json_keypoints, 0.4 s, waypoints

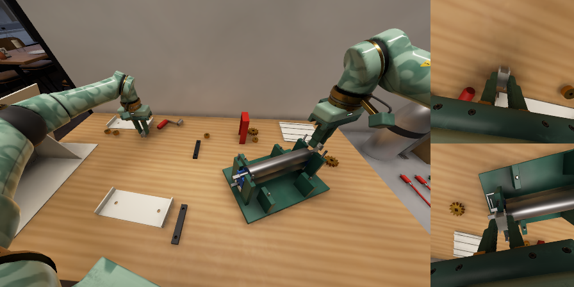R 567 -158 158, 0 -1 -100, -62 78 -1, 19. L 567 496 25, -1 0 -100, -30 95 0, 19. Base. Head 19 45. Camera 192 26 444, 67 23 -70, 32 -95 0
{"right": {"points": [566.8, -156.2, 278.3, 579.4, -172.9, 158.5, 555.3, -142.7, 158.0]}, "left": {"points": [568.0, 496.0, 144.8, 560.8, 514.3, 24.9, 572.3, 477.4, 24.8]}, "base": [0.0, 0.0, 0.000], "head": [0.324, 0.780]}

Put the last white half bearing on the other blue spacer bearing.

{"right": {"points": [566.7, -156.2, 278.3, 577.5, -170.6, 158.5, 557.2, -145.1, 158.1]}, "left": {"points": [568.1, 496.0, 179.2, 561.8, 511.4, 59.3, 571.5, 480.2, 59.2]}, "base": [0.0, 0.2, -0.001], "head": [0.322, 0.780]}
